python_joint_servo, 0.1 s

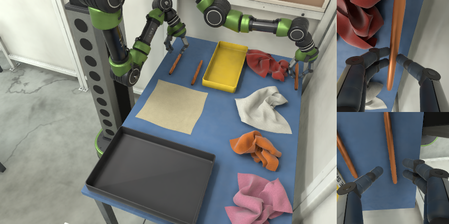R joints -80 2 124 -43 -111 -122, 215 124 83, 0 0 -100, -100 0 0, 34, tips 0 -26 145, 12 25 147, -12 25 147. L joints -4 46 51 -6 -58 -171, 794 179 62, 1 0 -100, 100 6 1, 9, tips 0 14 145, 12 -13 146, -12 -13 146. Torso joints 567. Base. Camera 583 -924 892, -24 61 -75, 93 36 0
right.servo_j([-1.393, 0.033, 2.167, -0.745, -1.932, -2.122])
right.gripper.move(0.034)
right.move_thumb(0.000, -0.026, 0.145)
right.move_index(0.012, 0.025, 0.147)
right.move_middle(-0.012, 0.025, 0.147)
left.servo_j([-0.072, 0.808, 0.899, -0.103, -1.008, -2.981])
left.gripper.move(0.009)
left.move_thumb(0.000, 0.014, 0.145)
left.move_index(0.012, -0.013, 0.146)
left.move_middle(-0.012, -0.013, 0.146)
torso.move(0.567)
base.move(0.000, 0.000, 0.000)

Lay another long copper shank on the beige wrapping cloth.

right.servo_j([-1.391, 0.015, 2.153, -0.732, -1.903, -2.106])
right.gripper.move(0.035)
right.move_thumb(0.000, -0.027, 0.145)
left.servo_j([-0.072, 0.808, 0.902, -0.103, -1.010, -2.982])
left.gripper.move(0.000)
left.move_thumb(0.000, -0.004, 0.137)
left.move_index(0.012, 0.004, 0.138)
left.move_middle(-0.012, 0.006, 0.137)
